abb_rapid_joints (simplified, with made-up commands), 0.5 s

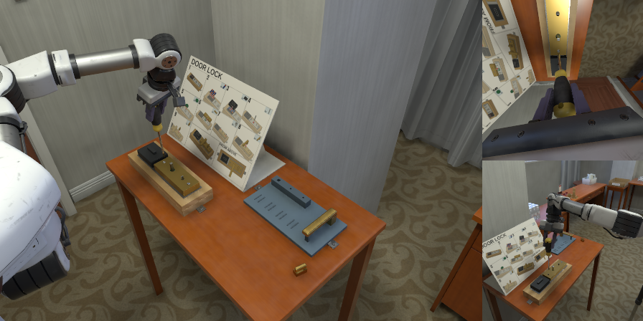R joints -59 112 90 98 89 98 60, 759 163 261, 6 39 -92, -99 13 -1, 33. Torso joints 679. Base. Camera 79 -504 865, 65 38 -65, 48 -88 -4
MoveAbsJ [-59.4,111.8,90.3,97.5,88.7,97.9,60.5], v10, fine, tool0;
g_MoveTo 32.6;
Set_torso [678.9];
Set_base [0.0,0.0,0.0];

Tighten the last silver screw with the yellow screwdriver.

MoveAbsJ [-48.7,113.2,93.7,86.2,73.6,110.4,16.8], v150, fine, tool0;
g_MoveTo 0.0;
Set_base [0.2,0.0,0.0];
